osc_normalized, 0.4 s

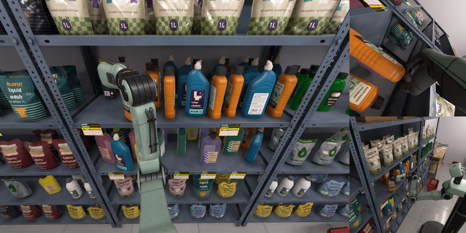R 684 203 1377, 100 -3 4, 3 100 0, 36, tips 21 29 148, 31 84 150, 9 84 149, -13 51 67. Base. Head 0 31. Camera 121 0 1512, 85 0 -52, 0 -100 0

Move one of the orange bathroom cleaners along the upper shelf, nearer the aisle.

[0.132, -0.100, -0.015, -0.002, -0.005, -0.024, 0.63, 0.000, 0.000, 0.000, 0.000, 0.000, 0.000, 0.000, 0.000, 0.000, 0.000, 0.000, 0.000, 0.000, 0.000, 0.000, 0.000, 0.000]
